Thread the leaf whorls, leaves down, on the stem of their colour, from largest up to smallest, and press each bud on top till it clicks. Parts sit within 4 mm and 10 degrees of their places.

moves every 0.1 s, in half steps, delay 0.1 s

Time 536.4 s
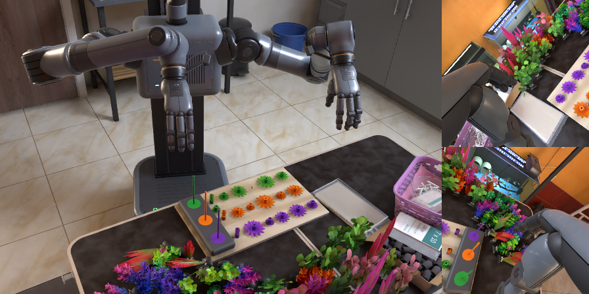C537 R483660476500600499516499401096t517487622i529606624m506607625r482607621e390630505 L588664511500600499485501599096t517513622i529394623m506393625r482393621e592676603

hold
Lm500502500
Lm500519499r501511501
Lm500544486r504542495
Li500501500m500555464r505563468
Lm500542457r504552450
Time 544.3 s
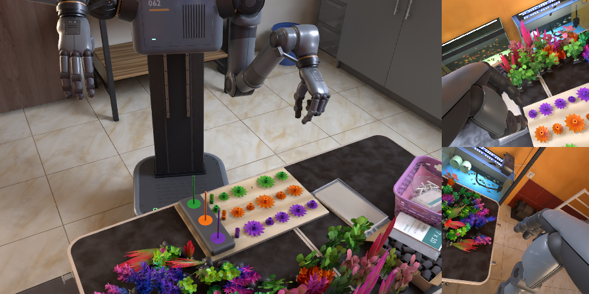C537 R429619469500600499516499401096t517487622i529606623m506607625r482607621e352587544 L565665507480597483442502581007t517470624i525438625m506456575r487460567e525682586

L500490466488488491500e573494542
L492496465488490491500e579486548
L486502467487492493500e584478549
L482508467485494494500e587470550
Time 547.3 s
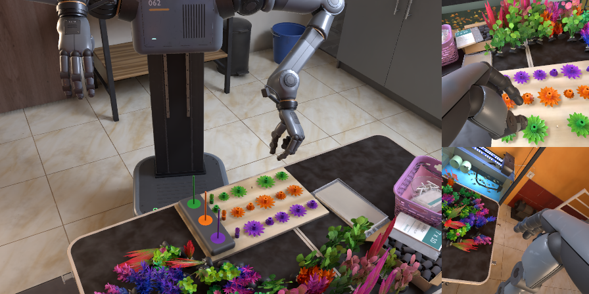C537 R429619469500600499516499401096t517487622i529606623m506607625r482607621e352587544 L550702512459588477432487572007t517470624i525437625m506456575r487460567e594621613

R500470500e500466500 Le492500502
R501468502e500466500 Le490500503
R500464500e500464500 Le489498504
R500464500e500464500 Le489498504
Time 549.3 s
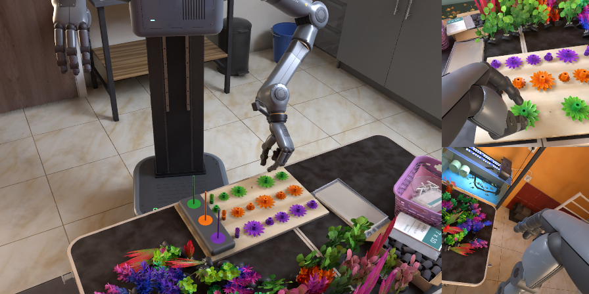C537 R429604469500600499516499401096t517487622i529606623m506607625r482607621e352572544 L545715514459588477432487572007t517470624i525437625m506456575r487460567e583632616

hold
L503510489
L505524479e496516477
L503534480
L501538490
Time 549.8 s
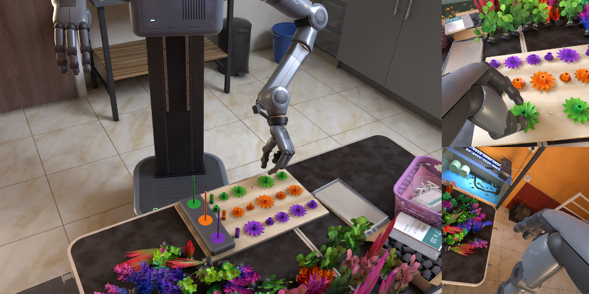C537 R429604469500600499516499401096t517487622i529606623m506607625r482607621e352572544 L545718512459588477432487572007t517470624i525437625m506456575r487460567e583634614

L500534496
L500524500
L500512500
hold
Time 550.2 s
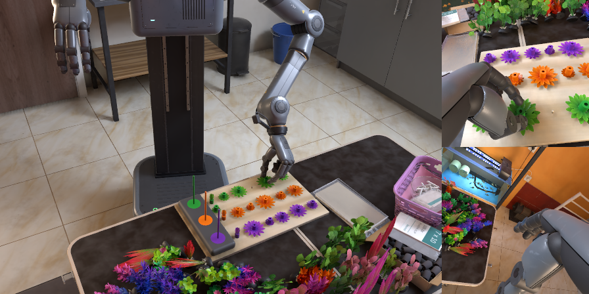C537 R429604469500600499516499401096t517487622i529606623m506607625r482607621e352572544 L545725510459588477432487572007t517470624i525437625m506456575r487460567e580639612

L500504500503500501500
hold
hold
L499502503t500497500i500501501
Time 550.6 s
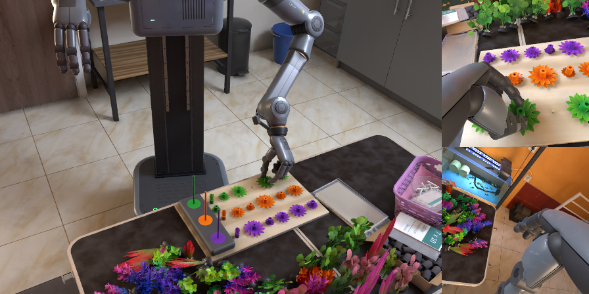C537 R429604469500600499516499401096t517487622i529606623m506607625r482607621e352572544 L545725510459588478432486572007t517470624i525438624m506456575r487460567e580639612

Lt500495500i500503501
Lt500495500i500504500
L500502500t499500500i499506500
Li499506500
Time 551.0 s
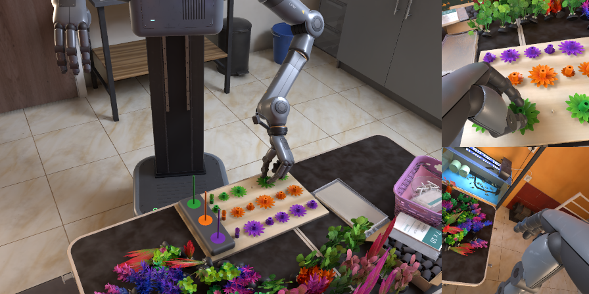C537 R429604469500600499516499401096t517487622i529606623m506607625r482607621e352572544 L545725510459588478432486572003t517468624i525441625m506456575r487460567e580638612

Lt500496499i500503499r500500499
L501500502t501490497i500505497m500500498r500500497
L499488503t502488497i500505497m500500497
L498472501i500507497m500500497r500500497
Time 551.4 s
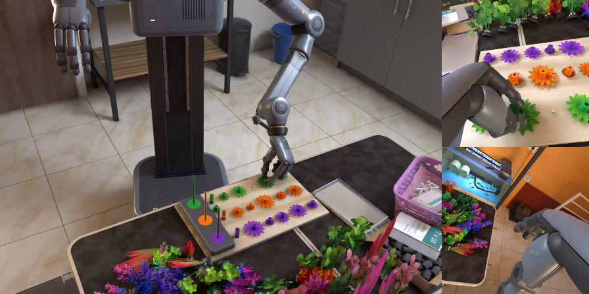C537 R429604469500600499516499401096t517487622i529606623m506607625r482607621e352572544 L545725510459588478432486572002t516468624i524443625m506456574r487460566e580638612

L495454496t502494499i500506498m500500497r500500497
L486444492t501496500i499505499m500500497r500500497e519476494
L462442477m500500497e513492479
L440442465r500499498e501512465
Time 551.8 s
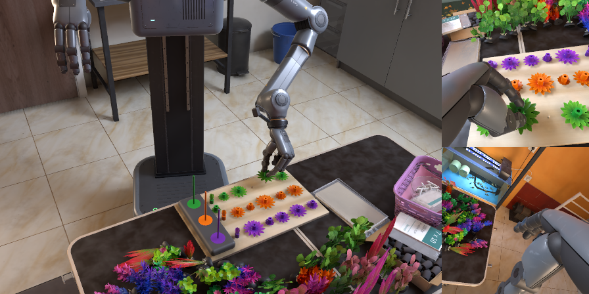C537 R429604469500600499516499401096t517487622i529606623m506607625r482607621e352572544 L544716509459588478432486572001t516466624i524442625m506456570r487460562e583634612

L427446458500500500500r500499499e489528456
L421450457e482536451
L419454456e474542444
L420454455e469544439
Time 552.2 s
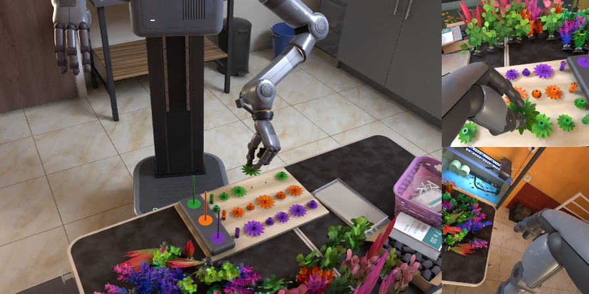C537 R429604469500600499516499401096t517487622i529606623m506607625r482607621e352572543 L529704501459588478432486572001t516466624i524442625m506456568r487459561e581639603

L420456455e463544433
L419458453e459540429
L419462453e453536428
L423466456t502495498e450530430
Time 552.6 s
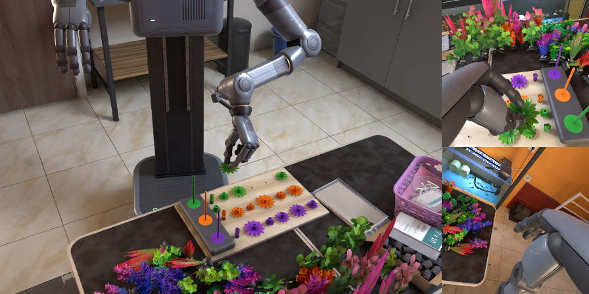C537 R429604469500600499516499401096t517487622i529606623m506607625r482607621e352572544 L512695491459588478432486572001t516466624i524442625m506456568r487459561e574648589

L439476468e458522445
L458484478e471512464
L480494488
L495496496
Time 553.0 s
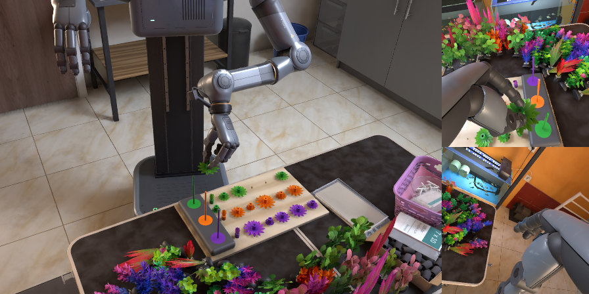C537 R429605469500600499516499401096t517487622i529606623m506607625r482607621e352572544 L498690484459588478432486572001t517466624i524442626m506456568r487459561e565653577

hold
hold
hold
hold
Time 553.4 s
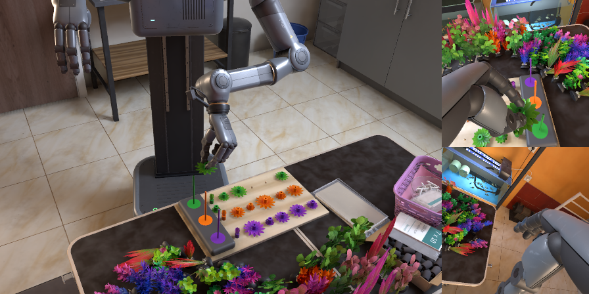C537 R429604469500600499516499401096t517487622i529606623m506607625r482607621e352572544 L498689483459588478432486572001t517466624i524442626m506456568r487459561e564653576

L477502487
L455502477
L456502478
L469506485
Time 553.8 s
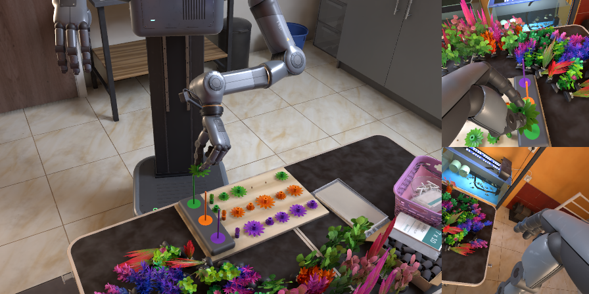C537 R429604469500600499516499401096t517487622i529606623m506607625r482607621e352572543 L492689480459588478432486572001t517466624i524442626m506456568r487459561e560655573

L485508494
R501498502 L497510499
L500512500
L500512500
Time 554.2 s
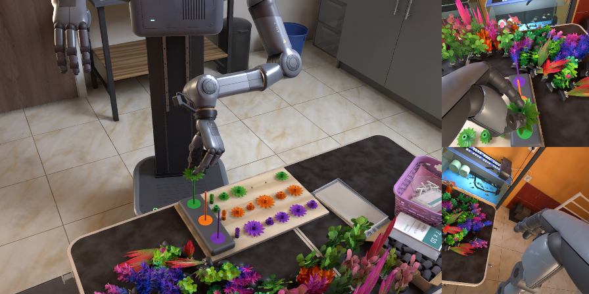C537 R429604469500600499516499401096t517487622i529606623m506607625r482607621e352572544 L489692479459588478432486572001t517466624i524442626m506456568r487459561e557656570

hold
hold
hold
L500528500e503500501
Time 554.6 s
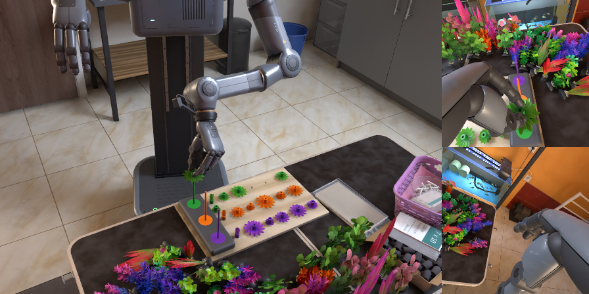C537 R429604469500600499516499401096t517487622i529606623m506607625r482607621e352572544 L489693479459588478432486572001t517466623i524442626m506456568r487459561e557656571

L500560500e498504505
L500586500e491508509
L500596500e485510510
L501586502t502495499i499507497e484510509
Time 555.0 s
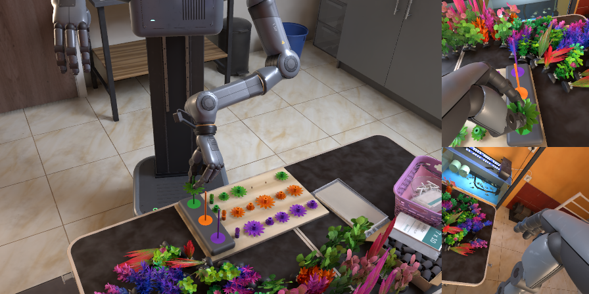C537 R429604469500600499516499401096t517487622i529606623m506607625r482607621e352572544 L489707479459588478432486572001t517466624i524442626m506456568r487459561e556657572

L501564502t502496499i500506498e487508505
L501536502t501498500i500502500
Lt499500500i500499501
L500502500t500501500i500498500
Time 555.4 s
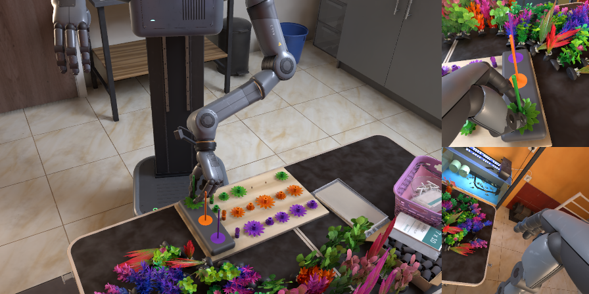C537 R429604469500600499516499401096t517487622i529606623m506607625r482607621e352572544 L489719479459588478432486572002t517467624i524441626m506456568r487459561e553659573

L500500500t500502500
Lt500503500i500498500
Li500497500
Lt500501500i500498500
